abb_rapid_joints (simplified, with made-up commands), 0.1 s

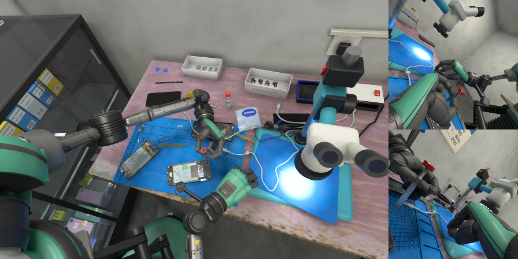R joints 28 13 -63 97 -42 -53 67, 514 85 48, 61 10 -79, 76 24 61, 0, tips 14 39 124, 22 48 125, 4 50 125, -12 51 122, -28 53 109. L joints 44 33 -37 48 126 -104 -23, 429 186 89, -81 -57 -14, -58 81 2, 0, tips 18 -37 105, 19 -54 107, 6 -46 62, -10 -43 56, -22 -42 51. Torso joints 245. Camera 362 -77 694, 13 52 -84, 88 -45 -15
T_ROB_R: MoveAbsJ [27.9,13.1,-62.9,97.3,-42.0,-53.4,67.2], v10, fine, tool0;
T_ROB_R: g_MoveTo 0.0;
T_ROB_R: Set_thumb [13.7,39.3,123.6];
T_ROB_R: Set_index [21.5,48.2,124.9];
T_ROB_R: Set_middle [4.3,49.8,124.7];
T_ROB_R: Set_ring [-12.3,51.0,121.8];
T_ROB_R: Set_little [-27.8,52.8,109.2];
T_ROB_L: MoveAbsJ [44.2,33.1,-37.1,48.3,125.8,-103.7,-22.6], v10, fine, tool0;
T_ROB_L: g_MoveTo 0.0;
T_ROB_L: Set_thumb [17.8,-37.1,105.4];
T_ROB_L: Set_index [19.3,-53.5,107.3];
T_ROB_L: Set_middle [6.4,-45.6,62.3];
T_ROB_L: Set_ring [-10.4,-42.9,55.9];
T_ROB_L: Set_little [-22.0,-41.6,50.9];
Set_torso [245.5];

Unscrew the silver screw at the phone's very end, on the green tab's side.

T_ROB_R: g_MoveTo 0.2;
T_ROB_R: Set_thumb [14.7,42.4,122.7];
T_ROB_R: Set_index [21.8,49.6,124.9];
T_ROB_R: Set_middle [4.3,49.6,124.6];
T_ROB_R: Set_ring [-12.3,50.9,121.8];
T_ROB_R: Set_little [-27.7,53.4,109.2];
T_ROB_L: MoveAbsJ [44.4,32.9,-37.1,47.7,125.6,-103.8,-23.0], v30, fine, tool0;
T_ROB_L: g_MoveTo 0.6;
T_ROB_L: Set_thumb [19.5,-52.8,96.5];
T_ROB_L: Set_index [22.3,-38.7,97.3];
T_ROB_L: Set_middle [6.4,-45.2,62.8];
T_ROB_L: Set_ring [-10.6,-43.1,55.7];
T_ROB_L: Set_little [-21.6,-41.6,50.8];
